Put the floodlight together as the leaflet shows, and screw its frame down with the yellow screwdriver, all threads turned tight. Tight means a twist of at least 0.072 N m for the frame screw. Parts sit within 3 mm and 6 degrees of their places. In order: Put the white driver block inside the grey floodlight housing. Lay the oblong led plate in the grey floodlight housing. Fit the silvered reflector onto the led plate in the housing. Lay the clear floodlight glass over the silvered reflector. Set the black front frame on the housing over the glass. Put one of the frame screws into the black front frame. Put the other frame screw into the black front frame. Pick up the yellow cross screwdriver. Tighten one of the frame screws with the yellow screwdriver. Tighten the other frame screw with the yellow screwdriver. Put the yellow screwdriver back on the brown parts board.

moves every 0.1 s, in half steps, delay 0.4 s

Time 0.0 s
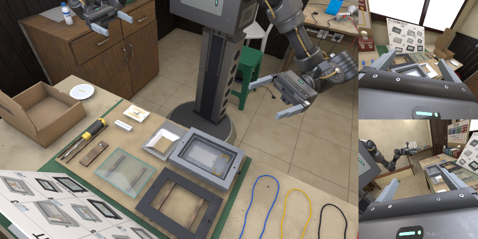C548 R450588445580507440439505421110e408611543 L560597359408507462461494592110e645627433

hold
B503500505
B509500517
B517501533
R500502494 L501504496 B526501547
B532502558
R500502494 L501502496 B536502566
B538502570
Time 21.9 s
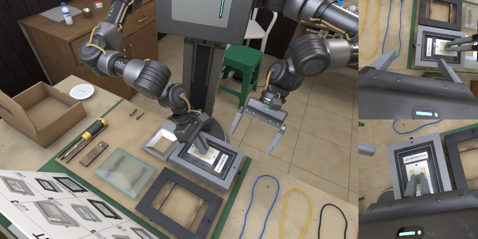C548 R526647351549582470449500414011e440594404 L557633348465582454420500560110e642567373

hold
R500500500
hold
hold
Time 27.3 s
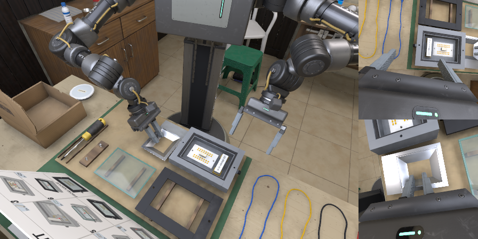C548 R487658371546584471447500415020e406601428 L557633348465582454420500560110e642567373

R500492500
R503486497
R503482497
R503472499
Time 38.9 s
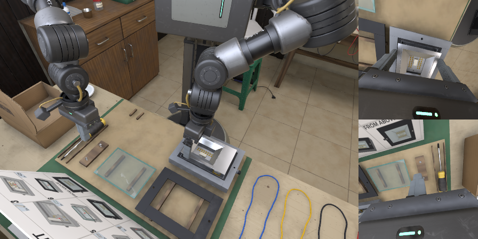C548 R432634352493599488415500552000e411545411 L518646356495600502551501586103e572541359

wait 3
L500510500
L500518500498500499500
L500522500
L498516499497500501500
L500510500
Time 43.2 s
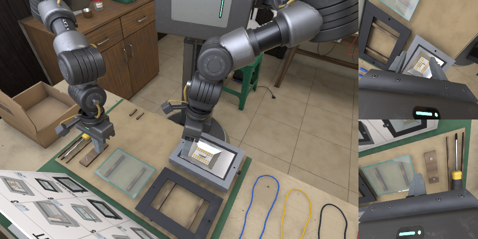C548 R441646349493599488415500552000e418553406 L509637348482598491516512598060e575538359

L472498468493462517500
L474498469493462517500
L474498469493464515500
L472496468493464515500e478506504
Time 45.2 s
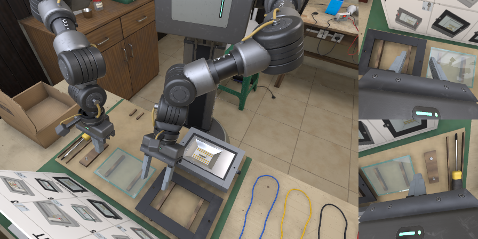C548 R441646349493599488415500552000e418553406 L486644321477582447415510551060e557559361

hold
R500512500500498500500 L502512501
R499526502 L504526499
R499542502 L507540498
R500546500 L505546497
R500540500 L504540499
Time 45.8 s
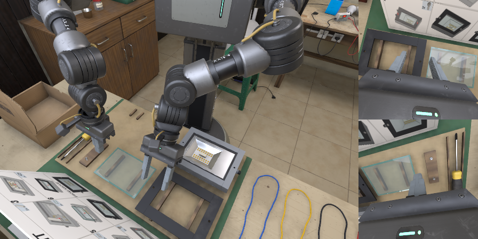C548 R441646349493599488415500552000e418553406 L486644321477582447415510552060e557559361

R500528500 L502530501
R500514500
L499504502
hold
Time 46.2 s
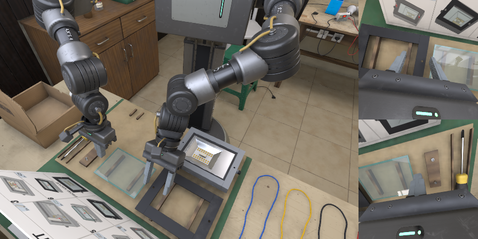C548 R441654349493599489414500551000e418558405 L487652320477582447415510552060e557563361

hold
R503500499 L497500501
R506498495 L495500503
R508498496 L492500504502498501500
R508500496 L494500505
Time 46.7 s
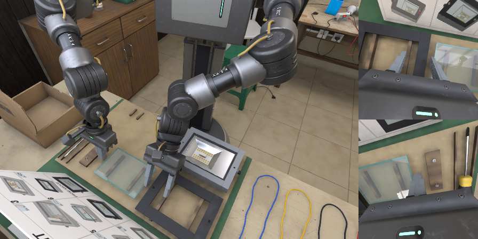C548 R441657349493599488414500551000e419561405 L487654320477582447415510552060e557566362

R508500496 L494500505
R509500497 L492500506
hold
hold
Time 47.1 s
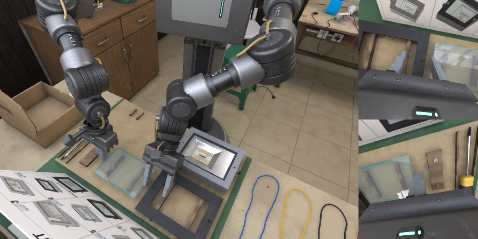C548 R441656349493599488414500551000e420561405 L487655320478582447414510551060e556566362

R508500496
hold
hold
R508486496 L494486505
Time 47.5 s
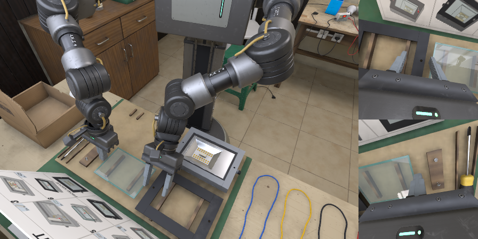C548 R442656349492599489414499551000e420561404 L486655321478582447414510550059e555567362

R508468496 L494468505
R512440495 L498440506
R521424500 L508426509e520446489
R547434504 L534434513e543446484
R575456509 L562458517e565460478
R597480511 L584480520e584472478
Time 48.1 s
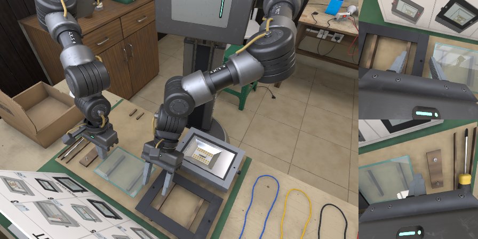C548 R442653349492599489414499551000e420559404 L486651321479582447414510550059e556565362

R603490511e546488479 L591492518
R605496512e558482476 L590496520
R603496513e562480477 L587498523501502503500
R602496515 L587496523
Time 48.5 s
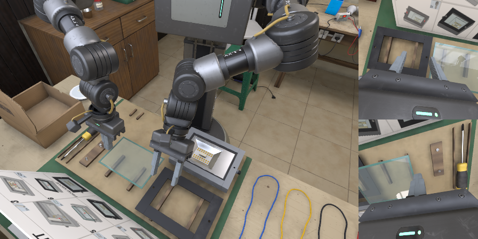C548 R450642351492599489414499551000e422552404 L495641323479582446414511550059e563556359

R605496514 L590498522
R607496512e573492481 L592496520
R605496514e576482484 L592498522
R604496516e578486486 L589498524
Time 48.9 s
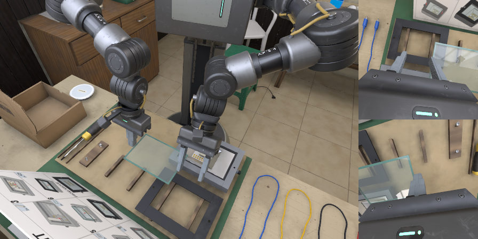C548 R469642354492599489414499551000e432549399 L514640326478582446414511551058e581552356

R602496515 L587496523501500503500
R603496513 L587498523
R597500511 L584502520
R577514509 L560516515e573514521
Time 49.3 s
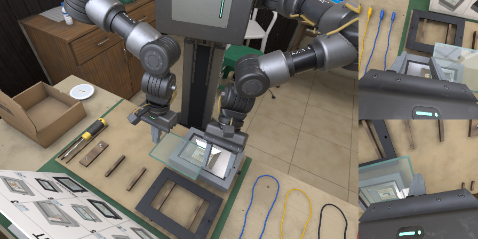C548 R488642357492599489414498551000e446548396 L533640329478582446414511551058e599552357

R547528504 L534528511e542518513
R521530500 L508528507
R509522499 L496520505
L492510506
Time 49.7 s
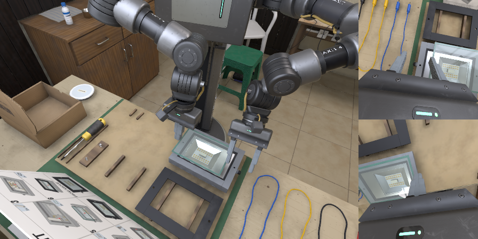C548 R506642360492599489414498551000e461548394 L550640332478581446414511550058e618552361

hold
hold
R508498496 L494498505
hold
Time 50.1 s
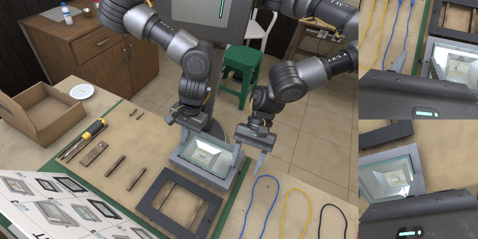C548 R509647361492599489414498551000e466552394 L553645333479582446414511550058e623556362

hold
hold
hold
hold
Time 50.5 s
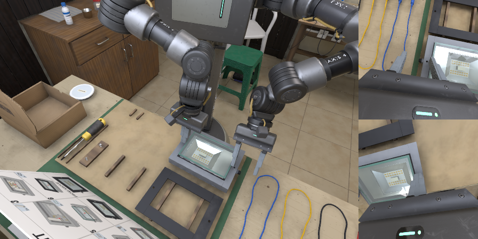C548 R509647361492599489414498551000e466553394 L554646333479582446414511550058e623556362

R505502497 L492502504
R505508497 L492508506
R505510497 L492510506
R505508497 L492510506
R506504495
hold
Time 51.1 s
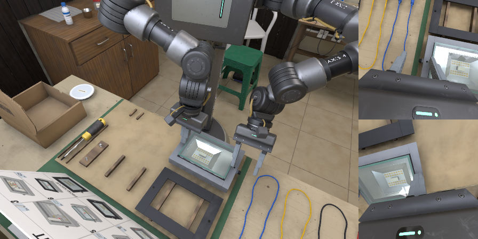C548 R509648361492599489414498551000e466553394 L554646333479582446414511550058e623556362

hold
R507498498
hold
hold
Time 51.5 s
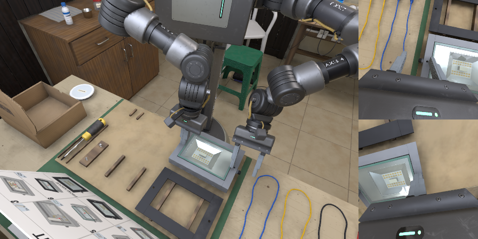C548 R509650361492599489414498551000e466554394 L553648333479582446414511550058e623558362

R504498499 L495498503
R503498499500500500500 L497500503501500503500
R502498501 L499500502500500500500
R500498500 L499500502
R497498501 L503500499
R495498503 L505498497
R495498503
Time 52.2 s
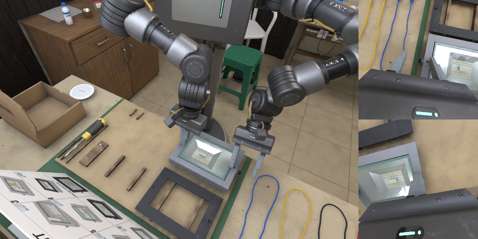C548 R508650361491599490414498551000e466554394 L553648333479581446414511550059e623558362

hold
L502500501
hold
hold
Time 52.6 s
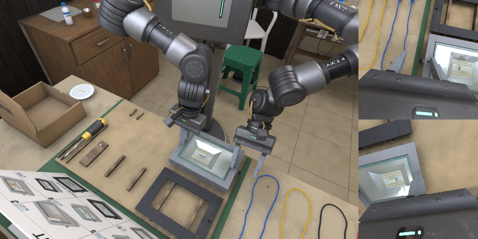C548 R508650362492599489414498551000e465554394 L554648333479582446414511550060e623558362

hold
R497482501 L501482498
R492462504500500500524 L501464498500500500482
R472440502496496501500 L485444493
R448434498493492502500 L461440492501500503500
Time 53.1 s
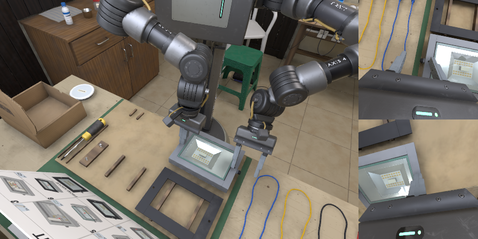C548 R508650362492599489414498551000e465554394 L555648333479582446414511550060e624558363

R414450488486486504500 L424454487
R389474480484480505500e400464519 L398480485503500503500e402482472
R377492478482478505500e392474525 L382498482503500503500e387492473
R373494477480478504500 L380500481503500505500e391498481
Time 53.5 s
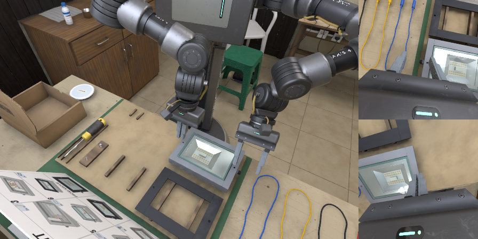C548 R505641362491599487413499550010e462549394 L553641332478581446414510550051e624554363

R379494479480478504500 L381500484503500505500e391502487
R381492480479478506500 L385498487503502505500
R379492479479476506500 L383498486
R379492479479478506500 L383500485501500504500
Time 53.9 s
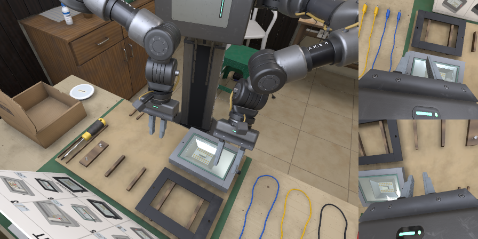C548 R483636358491596475408501538024e444542397 L533637328476582448414507551042e607549358

R377492478480478504500 L381500484503500505500
R379492479480478504500e395510576 L385502485503500505500
R384494481480478504500e404512579 L399518487
R398492483480480504500e420514574 L421534490499502504500
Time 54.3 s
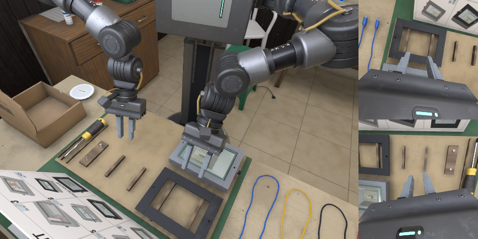C548 R459635354493591460403502523024e421540405 L510637325474582449414504551042e587550356

R421494486484486503500 L456544495
R447494490491490503500 L483538495499500502500
R476498495495494503500 L501524498
R492498498
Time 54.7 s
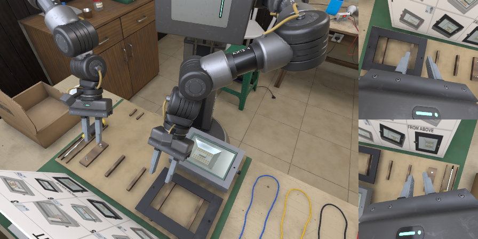C548 R436634349497585448400502508024e401542420 L489639322472582451414501551042e567554358

hold
hold
hold
hold
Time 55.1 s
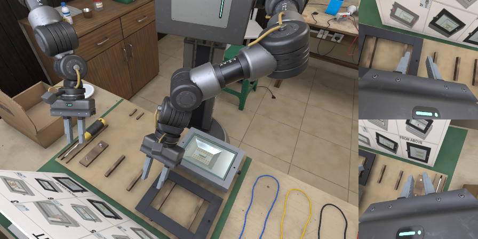C548 R427633347499582442400500502024e392544428 L485645321471582451414500551042e561561360

hold
L503512499
L503526499
L503542499
L503546499
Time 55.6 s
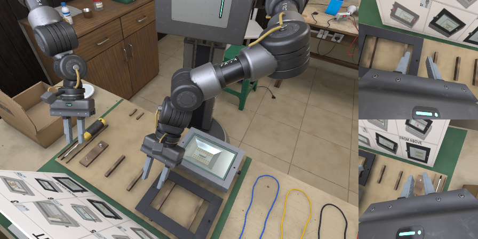C548 R426633347499582442400500502024e392544429 L485645322471582451414500551042e561561360

L502542501
L500526500
L499514502
hold
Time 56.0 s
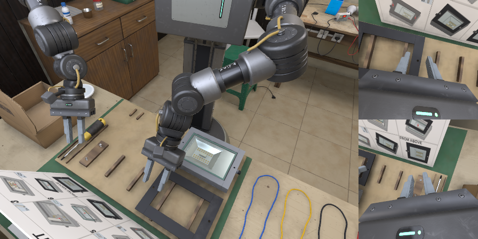C548 R426633347499582442400500502024e392544429 L485649321471582451414500551042e561564360

hold
hold
L500500500500500500460
L500500500500500500460
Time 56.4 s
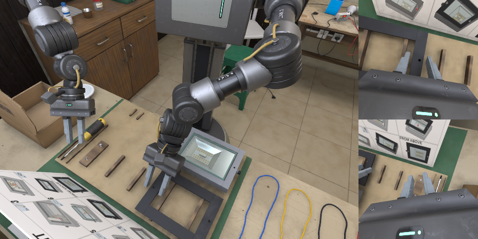C548 R426633347499582442400500502024e392544429 L485656321471582451414500551042e560568361

L500500500500500500460
L500500500500500500470
hold
hold
hold
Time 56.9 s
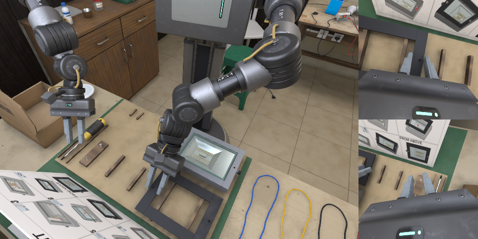C548 R426633347499582442400500502024e392544429 L485656321471582451414500551030e560568361

hold
L500484500
L502466501
L503436503e509450492
L508422515500500500500e513438493
L525430541
L544456568
L555480586
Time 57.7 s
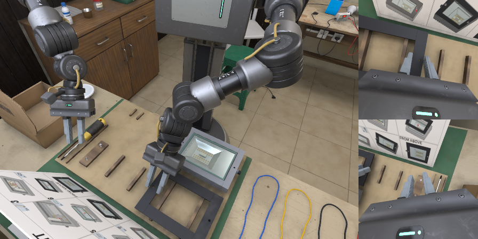C548 R426633347499582442400500502024e392544429 L485653321470582451414500551030e561567360

L559492592
L558498596
L556500595e506486500
L556502595
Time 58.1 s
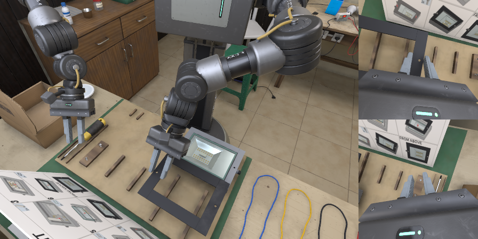C548 R426633347499582442400500502024e392544428 L489641329470582451414499551030e566557358

L553506586
L537520562
L521534534
L508534513
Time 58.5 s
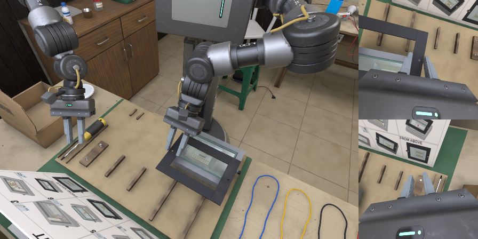C548 R427633347499582442400500502024e392544428 L501640347470582451414499551030e571554357

L503522503
L500510500
hold
hold
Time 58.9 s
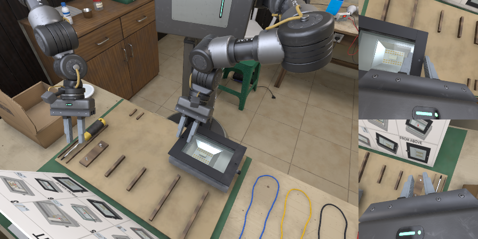C548 R426633347499581442400500502024e392544429 L508643359470582451414499551030e569556358

hold
hold
hold
hold
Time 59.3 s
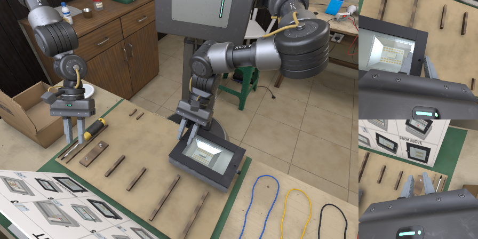C548 R426633347499582442400500502024e392544428 L508647360470582451414499551029e569559358

hold
hold
L502504501499500497500
L502510501497500497500
L502512501
L500510500
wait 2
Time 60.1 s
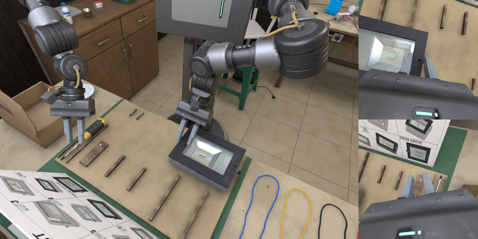C548 R426633347499582442400500502024e392544429 L508647360471582451414500551029e569559358

hold
hold
hold
L502500501500500500510
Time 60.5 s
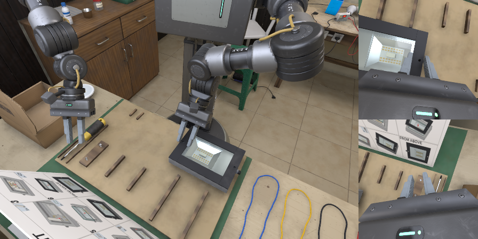C548 R426633347499582442400500502024e392544428 L508649360471582450414501551030e568561358

L500500500500500500509
hold
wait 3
L502500501
hold
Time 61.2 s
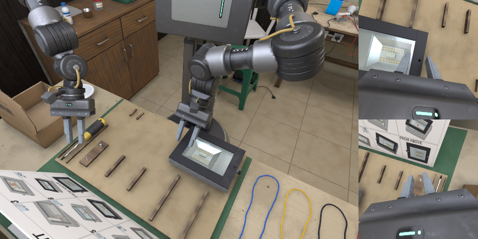C548 R426633347499582442400500502024e392544428 L508649360471582450414501551039e568561358

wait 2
R502512501500500500514 L500484500
R502528501 L500464500500500500517
R502546501 L502434501500504500500e502434501
R500554500 L508416500499510502500e516410501
R499550502 L518406502499520502500e558412497
R499534502 L528406505499532504500
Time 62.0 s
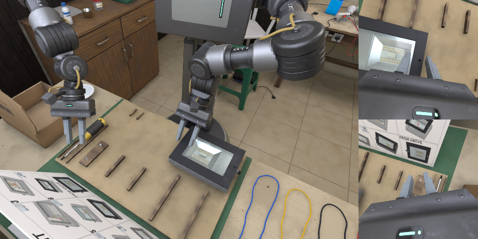C548 R427634347499582442400500502035e392545428 L509647360471582450414501551039e568560358

R502516501 L536410505499538504500
L538412506499540504500
R502500501 L536414505499540504500
L534414506499540504500
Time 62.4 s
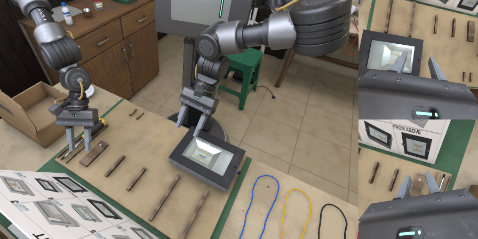C548 R426644347499582442400500502038e392551427 L511631360466581453419501559056e572545358

L534414506499540504500
L536414507498540506500e622480538
L537416507498540506500e617482543
L537414507499540504500e603484545
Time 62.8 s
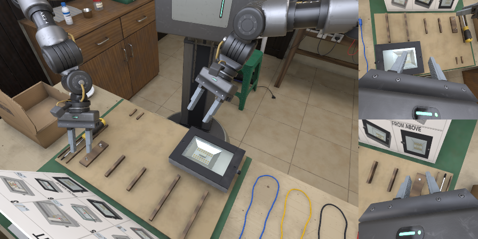C548 R427645347499582442400500502038e392553426 L518614361452580463438499578056e598537358

L536414505499540504500e590484547
L536414507499540504500e578488545
L538414506499540504500e567490542
L537416507499540504500e553490538
